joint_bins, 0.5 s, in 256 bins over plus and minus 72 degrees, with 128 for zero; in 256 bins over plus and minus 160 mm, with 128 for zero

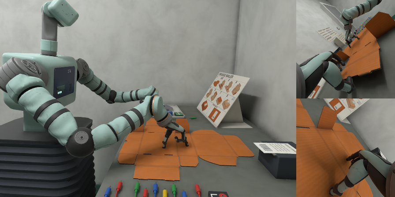R joints 51 22 -31 86 51 -91 55, 594 -80 11, 1 0 -100, 97 26 1, 60, tips 13 -11 102, 13 87 105, 5 37 63. L joints 29 44 -13 93 109 -67 -31, 534 211 31, 21 -35 -91, -45 79 -41, 23, tips 13 -15 91, 14 -63 91, 5 -37 62. Torso joints 237. Base. Camera 541 -848 368, -8 98 -20, 100 8 0

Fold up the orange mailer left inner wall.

128 128 128 128 128 128 128 146 128 128 128 128 128 128 128 128 128 119 115 144 127 149 132 102 66 129 127 128 128 128 128 128 128 128 128 128 128 128
